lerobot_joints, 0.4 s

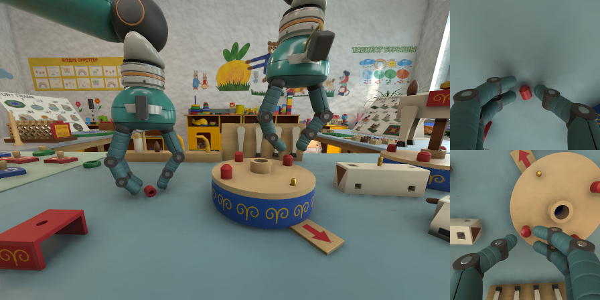R joints 128 58 -78 113 102 -88 -10, 453 -69 89, 0 0 -100, -8 100 0, 20, tips 0 -19 145, 12 18 147, -12 18 147. L joints 132 73 -99 127 -80 74 14, 415 165 23, -5 3 -100, 43 -90 -4, 23, tips 0 20 146, 12 -19 146, -12 -19 147. Torso joints 300. Base. Head 6 12. Camera 178 10 130, 97 11 -21, 11 -99 0
{"right_j1.pos": 127.9, "right_j2.pos": 57.6, "right_j3.pos": -78.5, "right_j4.pos": 113.4, "right_j5.pos": 102.1, "right_j6.pos": -87.7, "right_j7.pos": -10.4, "right_grip.pos": 16, "right_thumb_x.pos": 0.0, "right_thumb_y.pos": -19.2, "right_thumb_z.pos": 145.3, "right_index_x.pos": 11.5, "right_index_y.pos": 18.4, "right_index_z.pos": 146.7, "right_middle_x.pos": -11.5, "right_middle_y.pos": 18.2, "right_middle_z.pos": 146.6, "left_j1.pos": 132.1, "left_j2.pos": 73.0, "left_j3.pos": -99.0, "left_j4.pos": 126.8, "left_j5.pos": -80.4, "left_j6.pos": 74.0, "left_j7.pos": 13.8, "left_grip.pos": 18, "left_thumb_x.pos": 0.0, "left_thumb_y.pos": 20.4, "left_thumb_z.pos": 145.7, "left_index_x.pos": 11.5, "left_index_y.pos": -19.3, "left_index_z.pos": 146.4, "left_middle_x.pos": -11.5, "left_middle_y.pos": -19.3, "left_middle_z.pos": 146.7, "t1.pos": 300.3, "forward.pos": 0.0, "left.pos": 0.0, "turn_left.pos": 0.0, "pan.pos": 6.3, "tilt.pos": 12.0}

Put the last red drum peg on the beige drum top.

{"right_j1.pos": 127.9, "right_j2.pos": 57.6, "right_j3.pos": -78.5, "right_j4.pos": 113.4, "right_j5.pos": 102.1, "right_j6.pos": -87.7, "right_j7.pos": -10.4, "right_grip.pos": 16, "right_thumb_x.pos": 0.0, "right_thumb_y.pos": -19.8, "right_thumb_z.pos": 145.1, "right_index_x.pos": 11.5, "right_index_y.pos": 18.9, "right_index_z.pos": 146.9, "right_middle_x.pos": -11.5, "right_middle_y.pos": 18.0, "right_middle_z.pos": 146.6, "left_j1.pos": 131.4, "left_j2.pos": 72.8, "left_j3.pos": -99.1, "left_j4.pos": 126.7, "left_j5.pos": -81.1, "left_j6.pos": 73.6, "left_j7.pos": 14.0, "left_grip.pos": 18, "left_thumb_x.pos": 0.0, "left_thumb_y.pos": 19.5, "left_thumb_z.pos": 145.3, "left_index_x.pos": 11.5, "left_index_y.pos": -17.9, "left_index_z.pos": 146.3, "left_middle_x.pos": -11.5, "left_middle_y.pos": -17.9, "left_middle_z.pos": 146.7, "t1.pos": 300.2, "forward.pos": 0.0, "left.pos": 0.0, "turn_left.pos": 0.0, "pan.pos": 6.3, "tilt.pos": 12.0}
